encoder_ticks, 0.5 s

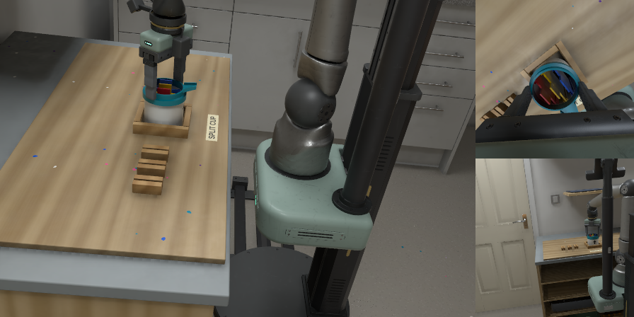R joints -35 -7 -17 120 -2 67 51, 363 95 99, 0 0 -100, -52 -85 0, 78. Torso joints 337. Camera 267 1041 569, -6 -83 -55, -99 0 12
1646,1964,1853,3416,2020,2807,2625,78,337

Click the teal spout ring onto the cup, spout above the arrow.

1648,1965,1853,3418,2021,2807,2619,68,335
